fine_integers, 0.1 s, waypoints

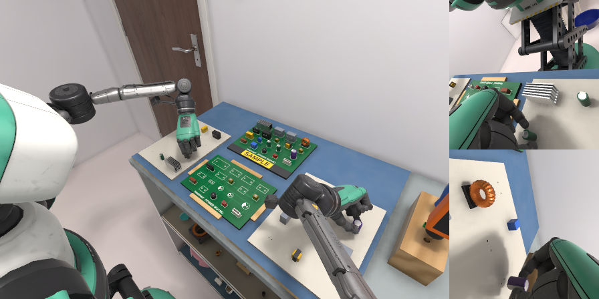R 599 -336 58, 14 -61 -78, 98 18 3, 5, tips 16 33 124, 16 61 125, 6 45 63, -10 42 56, -22 42 51. L 529 196 43, 0 0 -100, 70 71 0, 10, tips 15 -29 125, 15 -64 125, 6 -44 74, -10 -40 66, -21 -39 60. Base. Camera 219 -349 551, 51 57 -64, 69 -72 -10
59926,-33588,5803,16404,19488,-5391,536,1558,3259,12412,1571,6122,12486,643,4469,6307,-967,4226,5592,-2200,4203,5060,52905,19617,4280,-11969,-29038,-41,1036,1522,-2865,12483,1533,-6444,12522,627,-4358,7414,-990,-4010,6620,-2136,-3915,5990,0,0,0

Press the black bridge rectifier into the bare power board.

59916,-33585,5734,16436,19600,-5334,0,1619,4460,11991,1757,5008,12097,640,4471,6299,-979,4207,5620,-2154,4167,5095,52968,19615,4296,-11965,-29035,-38,1036,1509,-2878,12482,1461,-6479,12547,610,-4317,7310,-1001,-3976,6584,-2164,-3919,5940,49,-29,5
